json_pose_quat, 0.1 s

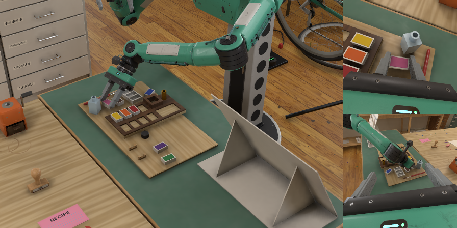R 528 -126 1075, 42 86 -31, 91 -37 19, 110. L 738 88 846, 71 7 -70, 10 -99 0, 41. Camera 1593 1439 1975, -52 -61 -60, -76 65 0
{"right": {"position": [0.528, -0.126, 1.075], "rotation": [0.259, -0.638, -0.497, -0.528], "gripper": 0.110}, "left": {"position": [0.738, 0.088, 0.846], "rotation": [0.021, -0.920, -0.047, -0.389], "gripper": 0.041}}

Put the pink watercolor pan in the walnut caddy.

{"right": {"position": [0.527, -0.126, 1.075], "rotation": [0.258, -0.638, -0.497, -0.528]}, "left": {"position": [0.727, 0.102, 0.870], "rotation": [0.022, -0.923, -0.032, -0.382], "gripper": 0.032}}
